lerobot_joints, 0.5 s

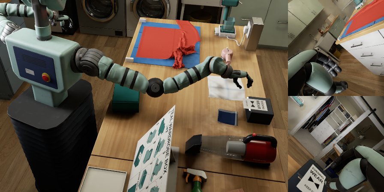R joints 15 68 38 54 28 -63 48, 342 -891 1075, 13 -44 -89, 26 -85 46, 23, tips 13 22 104, 18 57 105, 4 57 105. L joints 57 87 -50 137 66 -62 77, 448 213 1055, 23 -8 -97, -91 33 -24, 22, tips 13 -22 104, 18 -57 106, 3 -57 105. Torso joints 278. Base. Camera -840 -894 1966, 68 30 -67, 42 -91 2
{"right_j1.pos": 15.5, "right_j2.pos": 68.5, "right_j3.pos": 38.0, "right_j4.pos": 54.5, "right_j5.pos": 28.4, "right_j6.pos": -62.7, "right_j7.pos": 48.4, "right_grip.pos": 28, "right_thumb_x.pos": 12.6, "right_thumb_y.pos": 21.8, "right_thumb_z.pos": 104.2, "right_index_x.pos": 17.8, "right_index_y.pos": 57.2, "right_index_z.pos": 105.5, "right_middle_x.pos": 3.7, "right_middle_y.pos": 56.7, "right_middle_z.pos": 105.1, "left_j1.pos": 57.0, "left_j2.pos": 87.1, "left_j3.pos": -50.2, "left_j4.pos": 136.9, "left_j5.pos": 65.8, "left_j6.pos": -62.1, "left_j7.pos": 77.2, "left_grip.pos": 27, "left_thumb_x.pos": 13.0, "left_thumb_y.pos": -22.3, "left_thumb_z.pos": 104.2, "left_index_x.pos": 17.7, "left_index_y.pos": -56.9, "left_index_z.pos": 105.7, "left_middle_x.pos": 3.2, "left_middle_y.pos": -56.8, "left_middle_z.pos": 105.5, "t1.pos": 277.7, "forward.pos": 0.0, "left.pos": 0.0, "turn_left.pos": 0.0}

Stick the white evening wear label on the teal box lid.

{"right_j1.pos": 7.8, "right_j2.pos": 56.5, "right_j3.pos": 39.2, "right_j4.pos": 58.2, "right_j5.pos": -7.3, "right_j6.pos": -38.7, "right_j7.pos": 66.0, "right_grip.pos": 33, "right_thumb_x.pos": 12.6, "right_thumb_y.pos": 19.8, "right_thumb_z.pos": 104.2, "right_index_x.pos": 17.8, "right_index_y.pos": 59.1, "right_index_z.pos": 105.5, "right_middle_x.pos": 3.7, "right_middle_y.pos": 58.7, "right_middle_z.pos": 105.1, "left_j1.pos": 57.0, "left_j2.pos": 87.0, "left_j3.pos": -50.2, "left_j4.pos": 136.8, "left_j5.pos": 65.8, "left_j6.pos": -62.0, "left_j7.pos": 77.1, "left_grip.pos": 28, "left_thumb_x.pos": 13.1, "left_thumb_y.pos": -21.9, "left_thumb_z.pos": 104.3, "left_index_x.pos": 17.7, "left_index_y.pos": -57.1, "left_index_z.pos": 105.7, "left_middle_x.pos": 3.7, "left_middle_y.pos": -56.5, "left_middle_z.pos": 105.4, "t1.pos": 277.7, "forward.pos": 0.1, "left.pos": 0.0, "turn_left.pos": 0.0}
